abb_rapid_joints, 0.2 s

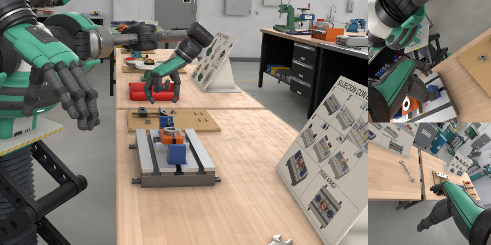R joints 116 89 -76 112 -92 83 -158, 468 -401 258, 0 1 -100, 100 0 0, 96, tips 15 -12 123, 21 106 124, 4 106 125, -13 107 122, -28 104 102. L joints 104 75 -86 114 130 -107 -103, 342 273 134, 1 -1 -100, 86 51 1, 52, tips 15 -13 125, 23 -81 126, 6 -81 125, -10 -40 66, -22 -40 59. Torso joints 200. Base. Camera 880 -943 437, -34 90 -27, 93 37 4
T_ROB_R: MoveAbsJ [115.5,89.5,-75.8,111.5,-92.4,83.1,-157.8], vmax, fine, tool0;
T_ROB_R: g_MoveTo 96.0;
T_ROB_R: Set_thumb [15.0,-12.0,123.1];
T_ROB_R: Set_index [21.1,105.7,124.2];
T_ROB_R: Set_middle [4.0,106.3,125.3];
T_ROB_R: Set_ring [-12.5,106.7,121.6];
T_ROB_R: Set_little [-28.1,104.4,102.2];
T_ROB_L: MoveAbsJ [103.5,75.3,-85.7,113.6,129.7,-106.8,-103.5], vmax, fine, tool0;
T_ROB_L: g_MoveTo 52.4;
T_ROB_L: Set_thumb [14.7,-13.2,124.6];
T_ROB_L: Set_index [23.4,-80.6,125.6];
T_ROB_L: Set_middle [6.2,-80.6,125.4];
T_ROB_L: Set_ring [-10.0,-40.0,66.4];
T_ROB_L: Set_little [-21.6,-39.5,59.1];
Set_torso [200.4];
Set_base [0.0,0.0,0.0];

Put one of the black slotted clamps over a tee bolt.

T_ROB_L: MoveAbsJ [103.1,85.7,-84.3,118.2,129.2,-111.3,-107.7], vmax, fine, tool0;
T_ROB_L: g_MoveTo 52.2;
T_ROB_L: Set_thumb [14.7,-13.1,124.6];
T_ROB_L: Set_index [23.3,-81.1,125.6];
T_ROB_L: Set_middle [6.2,-79.9,125.4];
T_ROB_L: Set_ring [-10.0,-39.9,66.4];
T_ROB_L: Set_little [-21.4,-39.5,58.8];
Set_base [-0.1,-0.1,0.0];
